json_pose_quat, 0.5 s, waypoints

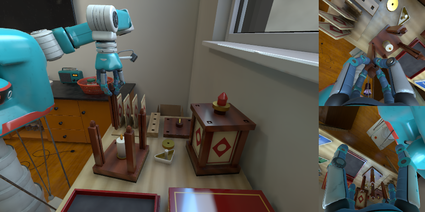R 245 -66 343, 0 0 -100, -9 100 0, 126, tips 0 -73 123, 72 0 123, 0 72 123, -72 0 123. L 371 226 247, -1 1 -100, 99 14 -1, 15, tips 0 14 123, 15 0 122, 0 -15 123, -14 0 122. Base. Camera 685 -179 427, -30 85 -43, 94 34 2
{"right": {"position": [0.245, -0.066, 0.343], "rotation": [0.002, 0.046, -0.999, 0.000], "gripper": 0.126, "thumb": [0.000, -0.073, 0.123], "index": [0.072, 0.000, 0.123], "middle": [0.000, 0.072, 0.123], "ring": [-0.072, 0.000, 0.123]}, "left": {"position": [0.371, 0.226, 0.247], "rotation": [0.007, -0.656, -0.755, -0.001], "gripper": 0.015, "thumb": [0.000, 0.014, 0.123], "index": [0.015, 0.000, 0.122], "middle": [0.000, -0.015, 0.123], "ring": [-0.014, 0.000, 0.122]}, "base": [0.000, 0.000, 0.000]}

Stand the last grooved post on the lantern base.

{"left": {"position": [0.369, 0.219, 0.201], "rotation": [0.003, -0.658, -0.753, 0.000], "gripper": 0.001, "thumb": [0.000, -0.008, 0.108], "index": [-0.016, 0.000, 0.101], "middle": [0.000, 0.016, 0.100], "ring": [0.016, 0.000, 0.100]}}
